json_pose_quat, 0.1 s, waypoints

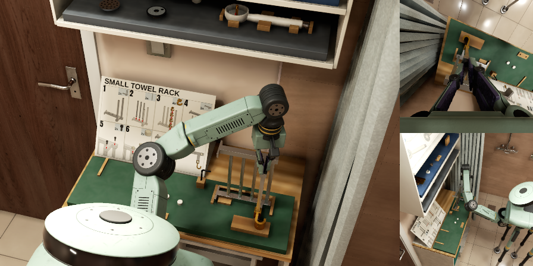R 672 -238 280, 0 0 -100, -32 95 0, 8. Base. Camera -354 -265 1375, 71 15 -69, 22 -97 1
{"arm": {"position": [0.672, -0.238, 0.280], "rotation": [0.001, 0.164, -0.986, -0.001], "gripper": 0.008}, "base": [0.000, 0.000, 0.000]}

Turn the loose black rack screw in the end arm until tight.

{"arm": {"position": [0.672, -0.239, 0.280], "rotation": [0.000, 0.094, -0.996, -0.001], "gripper": 0.000}}
